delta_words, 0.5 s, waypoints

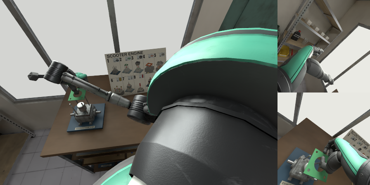R -311 441 420, -1 100 0, -9 0 100, 4, tips 18 32 106, 19 57 107, 7 44 68, -10 41 60, -22 40 54. L -551 125 -159, -6 9 99, 99 14 5, 96, tips 15 12 123, 21 -106 124, 4 -106 125, -13 -107 122, -28 -104 102. Base. Head -54 48. Camera 644, 0 74 67, 100 0 0

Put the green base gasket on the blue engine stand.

R left 8 down 21 near 14 tipnear 3 tipright 1 close 2t500502498i499498499m500500500r500500500l500500500 L right 0 tipaway 0 B499500500 E501500
